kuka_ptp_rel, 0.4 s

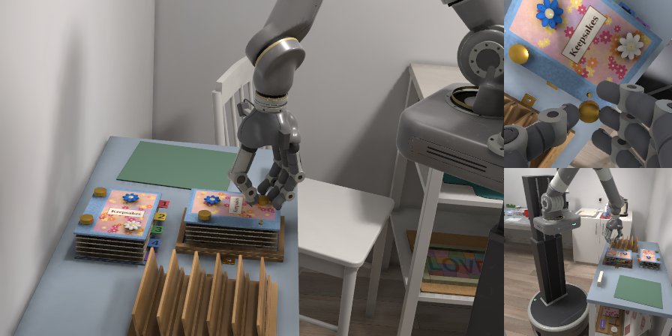R joints -10 35 44 127 -55 41 -169, 333 319 135, 0 0 -100, -42 -91 0, 20, tips 0 -21 175, 30 17 177, 0 22 178, -30 16 177. Torso joints 831. Base. Camera -428 1441 866, 51 -73 -45, -79 -60 7

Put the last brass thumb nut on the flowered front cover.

PTP_REL {A1 -3.36, A2 3.24, A3 -4.23, A4 0.04, A5 -3.78, A6 -3.79, A7 5.04}
GRIP(5.7)
